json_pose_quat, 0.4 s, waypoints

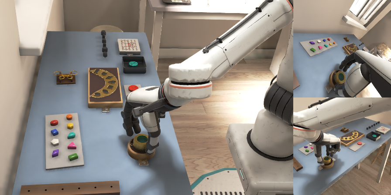R 520 152 47, -1 -1 -100, 46 -89 0, 63, tips 21 24 177, 33 108 178, 9 109 178, -14 57 94, -31 55 85. Base. Camera 596 865 684, -9 -81 -57, -100 6 8
{"arm": {"position": [0.520, 0.152, 0.047], "rotation": [0.002, 0.971, 0.238, -0.007], "gripper": 0.063, "thumb": [0.021, 0.024, 0.177], "index": [0.033, 0.108, 0.178], "middle": [0.009, 0.109, 0.178], "ring": [-0.014, 0.057, 0.094], "little": [-0.031, 0.055, 0.085]}, "base": [0.000, 0.000, 0.000]}

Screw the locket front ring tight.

{"arm": {"position": [0.518, 0.153, 0.048], "rotation": [0.004, 0.813, 0.583, -0.004], "thumb": [0.021, 0.025, 0.177], "middle": [0.009, 0.108, 0.178], "little": [-0.030, 0.055, 0.084]}}
